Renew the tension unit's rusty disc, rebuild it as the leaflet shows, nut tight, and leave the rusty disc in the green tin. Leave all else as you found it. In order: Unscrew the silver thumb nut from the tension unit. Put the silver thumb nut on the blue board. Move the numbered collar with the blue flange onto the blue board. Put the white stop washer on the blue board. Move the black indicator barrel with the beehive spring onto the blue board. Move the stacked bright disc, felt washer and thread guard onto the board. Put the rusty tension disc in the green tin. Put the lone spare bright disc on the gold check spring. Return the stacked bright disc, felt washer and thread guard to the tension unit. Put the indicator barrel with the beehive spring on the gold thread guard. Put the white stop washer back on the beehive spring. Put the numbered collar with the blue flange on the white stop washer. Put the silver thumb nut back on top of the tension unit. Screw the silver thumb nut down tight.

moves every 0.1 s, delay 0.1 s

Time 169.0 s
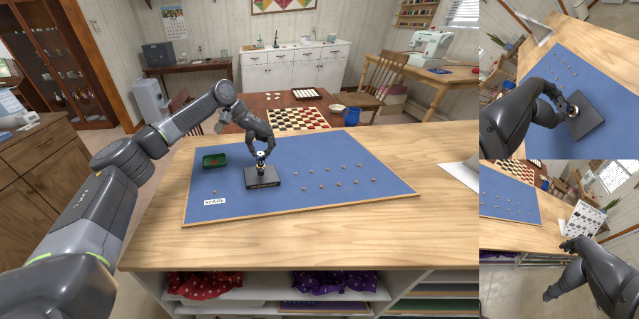C536 R603548267500600500551500586096t515488623i521606624m504606625r487607622l472604602e601503164 L510591380500600500402500519018t515469624i523435625m506437625r490458556l478458551e436560330 E531529

L500500497500494500500t501500500i500500499m501500500r501500501l500501501e503497501
L500500497501468501500t500501500i500499500m500499500
L500500497500454501500t500501500i500498501m500498500
L500500497500448500500t500502500i500498501m500498500
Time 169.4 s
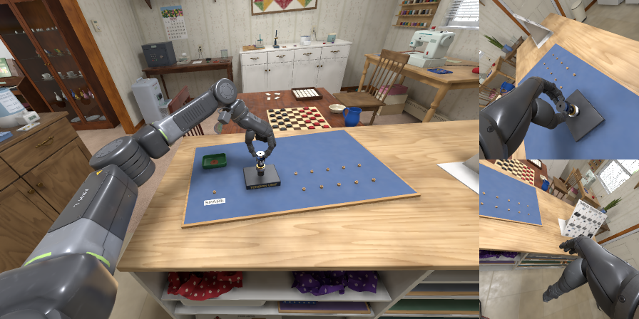C536 R603548267500600500551500586096t515488623i521606624m504606625r487607622l472604602e601503164 L510591380499600500400499491022t515471624i524434625m507435625r491458557l478459552e429559329 E531529

L501500498500447499500t500503500i500496500m500497500
L501500498501448499500i500498500
L501500498500447500500t500503500m500498500e506500502
L501500497500446500500r499501504l501501502e519507506
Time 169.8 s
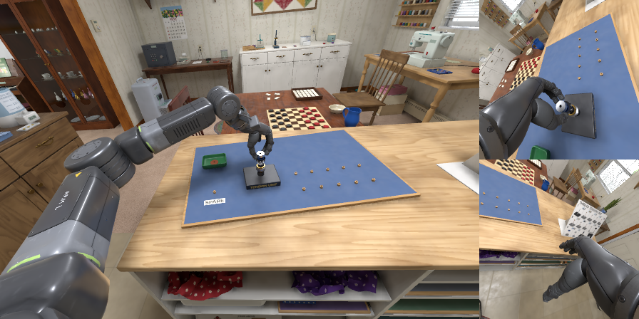C536 R603548267500600500551500586096t515488623i521606624m504606625r487607622l472604602e601503164 L510591380499600500430500429028t515474624i524431626m507432625r491458557l478459552e423557327 E531529

L502500498500443500500i500499500m500499500l501501505
L502501498500440500500t500499500i500502500m500501500r499501508l501501507
L501501498500438500500i500501500m500501500
L501500498500438501500t500493499i500504499m500503499r500500503
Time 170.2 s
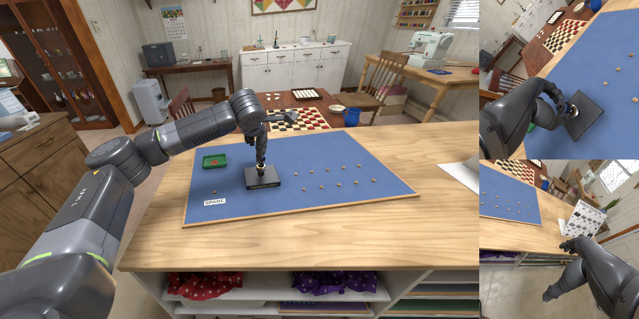C536 R603549267500600500551500586096t515488623i521606624m504606625r487607622l472604602e601503164 L510591380501600500501500400027t515474624i524432626m507432625r490460565l479461559e435558330 E531529

L501500498500445501500t500497500i500504500m500503500r500500501e555495506
L501500497500454501500t500497499i500503499e548489503
L500500498500469501500t501491498i499504499m499504499r500500498l500500498
L500500498t502484495i499507498m499507497r500500497
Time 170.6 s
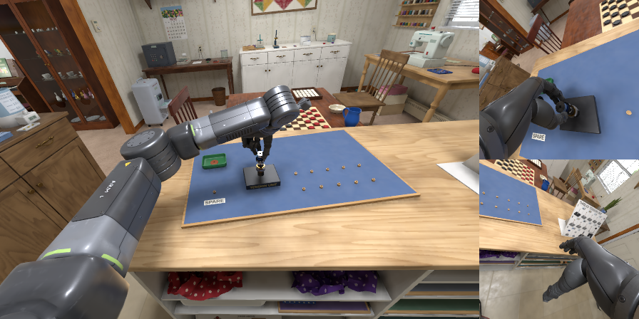C536 R603548267500600500551500586096t515488623i521606624m504606625r487607622l472604602e601503164 L510591380500600501559500419020t515471624i524436625m506435625r490460565l479461559e451555331 E531529

Lt502483495i499508498m500507497r500500497l501500497
Lt503483495i499509498m500507498r500500497
Lm500507498r500500497l501499498
L499500498500504500500r500500497l500500498
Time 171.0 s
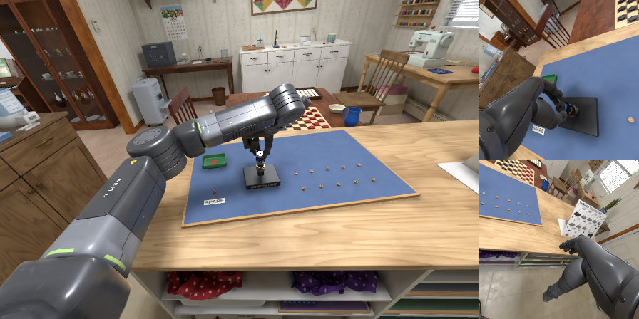C536 R603548267500600500551500586096t515488623i521606624m504606625r487607622l472604602e601503164 L510591380500600500562500421017t515469624i524437625m506437625r490460561l479460556e452555332 E531529

L499500498500516500500t502485496i499508498m500506498r500500497l500500498e489497500
L499501498500531500500t502487496i499507498m500504498l500500498
L500501498500546500500t501489497i499505498m500503499r500499497l500499498
L500501498500556500500t500491498i499504499m500502499l500499498
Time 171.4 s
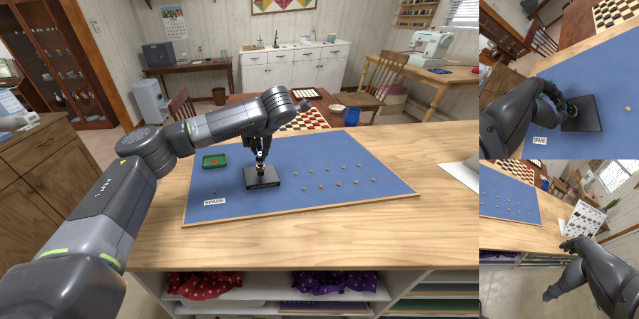C536 R603548267500600500551500586096t515488623i521606624m504606625r487607622l472604602e601503164 L510591380500600500530500405018t516470624i524437625m506437624r490460558l479460553e442555331 E531529

L500501498500562500500t500492498m500501500e454505492
L499501498500561500500r500499499l500499499
L499501498500559500500t499493498
L500501498500556499500m500502499r500499499l500499499
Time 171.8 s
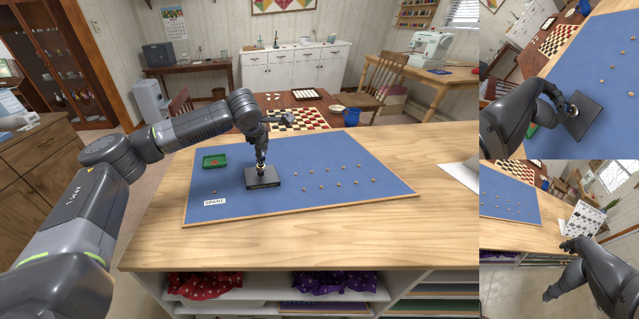C536 R603548267500600500551500586096t515488623i521606624m504606625r487607622l472604602e601503164 L510591380499600500452499412018t516469624i524436625m506436625r490459557l478459551e426557328 E531529

L500501499500554499500t499494499r500498499
L500501499500553499500i499504499
L500501499500552499500
L500501499500552499500
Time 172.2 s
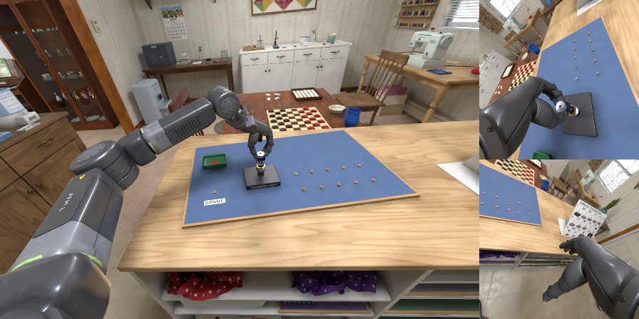C536 R603548267500600500551500586096t515488623i521606624m504606625r487607622l472604602e601503164 L510591380499600500407499464019t515470624i524436625m506436625r490457556l478458551e425560328 E531529

L500501498500552499500
L500501498500547500500t499495499m500501500l500500501e548497510
L500501497500534500500t499497499i500503499
L500500497500506500500t500499500i500501500m500501500l501500500
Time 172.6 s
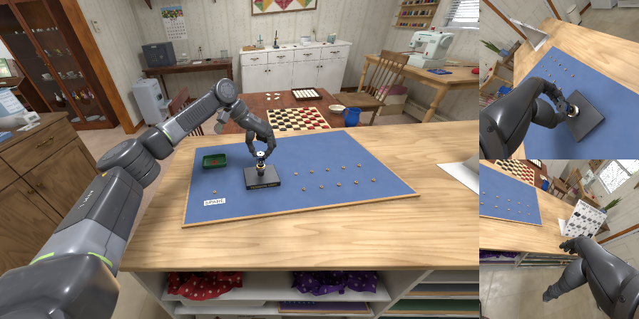C536 R603548267500600500551500586096t515488623i521606624m504606625r487607622l472604602e601503164 L510591380500600500403500524019t515470624i524436625m506436625r490457556l478458551e437560330 E531529

L500501498500478500500t500501500i500499500m500499500l500500499
L500501498500458500500t500501500i500498500m500498500
L500501497500450500500t501502500i500498500m500498500e471497493
L501500497500448499500t501503500i500497500m500497500
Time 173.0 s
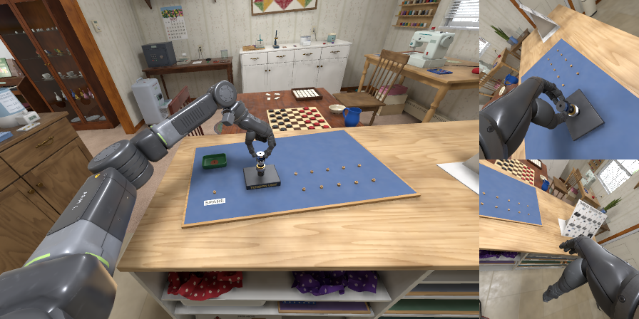C536 R603548267500600500551500586096t515488623i521606624m504606625r487607622l472604602e601503164 L510592380499600500402499480023t515472624i524434625m506434625r490457556l478458550e427560328 E531529

L501499497500448499500t500504500i500496500m500496500
L501500497500448500500m500497500r500501501l501500501e502498501
L501500497500446500500r500502503l501503503e515508505
L502500498500443500500t500501500r500503505l500501504
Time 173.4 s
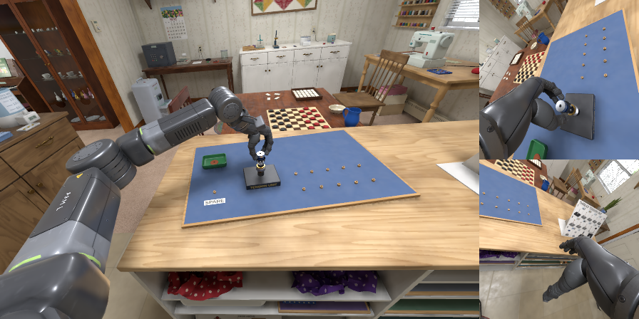C536 R603548267500600500551500586096t515488623i521606624m504606625r487607622l472604602e601503164 L510591380499600500438500422030t515475624i524430626m506431625r490458557l478459552e424559327 E531529

L502500498500441500500r500502506l501502506
L501500499500439500500t500495500i500505500m500504500r500501507l501501507
L501500498500438500500i500506500l501501505
L501501498500441501500t500495500i500506500m500505500
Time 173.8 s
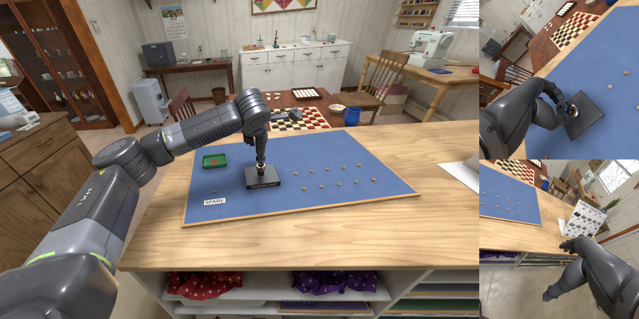C536 R603548267500600500551500586096t515488623i521606624m504606625r487607622l472604602e601503164 L510591380501600500513500401024t515473625i524434626m506433625r490460565l479461559e438559331 E531529

L501501497500450501500t500497499i499501499m500500499e552494504
L500501497499467501500t501491498i499502499m500502499r500500498l500500498e535488501
L499500498499497501500t501488496i499504498m500504498r500500497
L499500498500526501500t502485495i499507498m500507498l501500497
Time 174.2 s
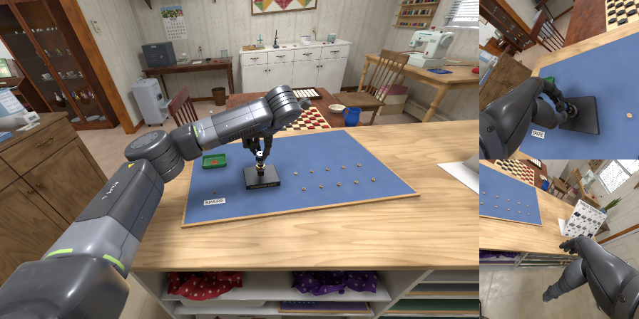C536 R603549267500600500551500586096t515488623i521606624m504606625r487607622l472604602e601503164 L511591380501600500554500416019t515470624i523436625m506435624r490460564l479461558e449557332 E531529

L499500498500547501500t502484495i499508498r500500497l501499497
L499500498500557500500t501483495i499509498m500507498r500500497
L499500498500562500500l500500498
L499500498500561500500r500500497l500500498
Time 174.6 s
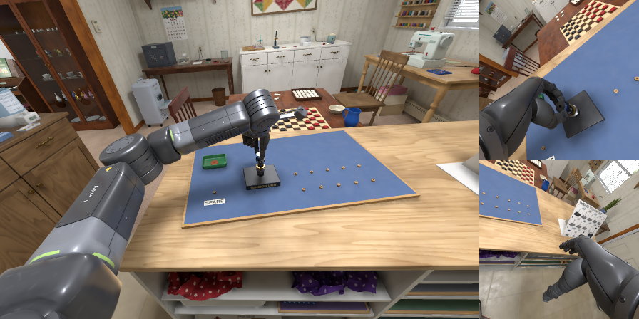C536 R603549267500600500551500586096t515488623i521606624m504606625r487607622l472604602e601503164 L510592380500600500488500401017t516469624i524437625m506436624r491460561l479460555e432559330 E531529

L499500499500559500500t500486496i499508498m500506498l500500498
L500500499500558499500t500489497i499507498m500505498r499499497l500499498
L500500499500556499500t499490497i499506498l500499498
L500500499500555499500t499492498i499504499m500503499
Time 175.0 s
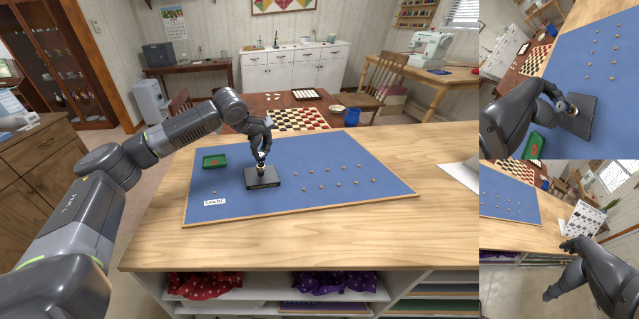C536 R603549267500600500551500586096t515488623i521606624m504606625r487607622l472604602e601503164 L510592380499600500422499438017t516469624i524437625m506436624r490459557l479460552e424562327 E531529

L500500499500554499500t499493498r500499499l500499499
L500500499500554499500l500499499e535501510
L500500498500551499500t499493498i499504499r500498499
L500500498500546499500t499494498
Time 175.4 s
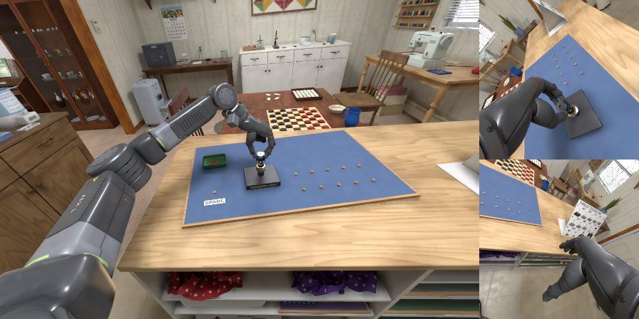C536 R603548267500600500551500586096t515488623i521606624m504606625r487607622l472604602e601503164 L510591380499600500400499503018t516469624i524436625m506436624r490458556l478458551e433562329 E531529

L500500498500526499500t499497499i499502499m500501499r500499500
L500500498500497499500t500500501i500501500m500501500r500501501
L500500498500471500500t500501500i500499500m500499500
L499500498500455500500t500501500i500498500m500498500r500501500
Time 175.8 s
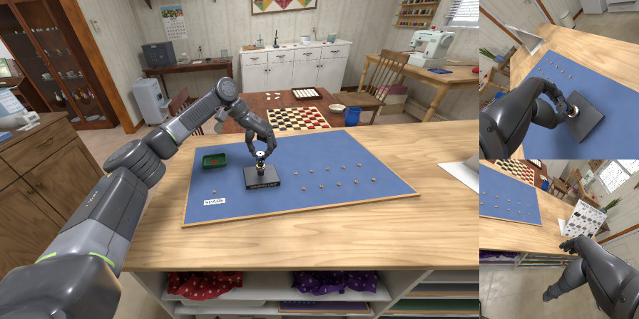C536 R603548267500600500551500586096t515488623i521606624m504606625r487607622l472604602e601503164 L510591380500600500400500509020t515471625i524435625m506436625r490458557l478458551e434562330 E531529

L500501497500449500500t500502500i500498500m500497500e472496493
L501500497501448500500t500503500i500497500m500497500
L501499497500448500500i500497500m500497500
L502500497500446499500t500503500r500502503l500501501e507507502
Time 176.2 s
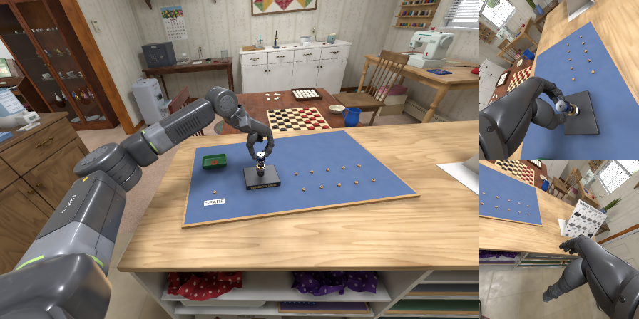C536 R603549267500600500551500586096t515488623i521606624m504606625r487607622l472604602e601504164 L510592380499600500417499444026t515474624i524432625m506432624r490459556l478458551e424561327 E531529

L501500498500443499500m500499501r500501506l501502505
L502501498500441500500t500502500m500499501l500501504
L501500499500439500500t500498500i500501500r500500507l501501507
L501500498500438501500t500495500i500505500m500505500
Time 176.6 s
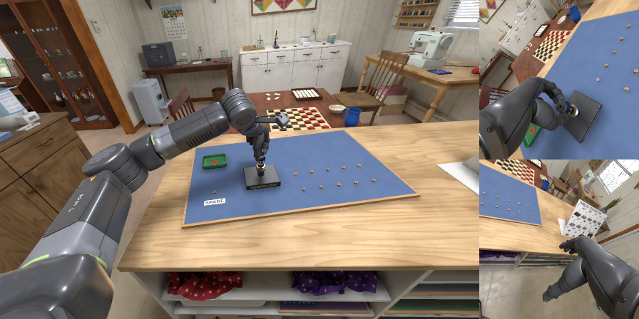C536 R603548267500600500551500586096t515488623i521606624m504606625r487607622l472604602e601503164 L510591380501600500480500402029t515475624i524431625m506431625r490460563l478460556e431562329 E531529

L501501498500438501500r500500503
L501500498500444501500t500499500i499500500m500501500e556496506
L501500497500454501500t501494498i499501499m500501499r500500499l500500499e547489503
L500500497500470501500t501488497i499504499m500504498r500500497l500500497
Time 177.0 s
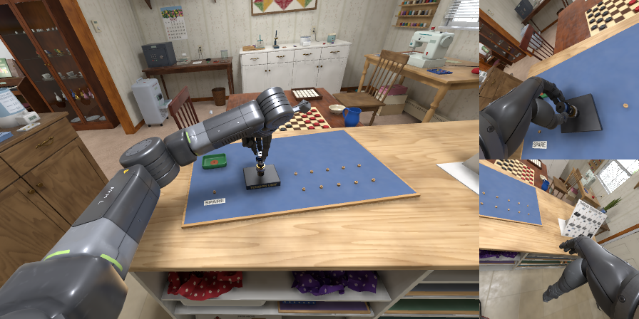C536 R603548267500600500551500586096t515488623i521606624m504606625r487607622l472604602e601503164 L510591380501600501552500414022t515472624i523434625m506434625r490460566l479461559e449560331 E531529

Lt502482494i499508498m500507497
Lt502483494m500507497r500500497l501500497
Lt502482494i499508497m500508497r500500497
Lt502483495r500500497l501499498
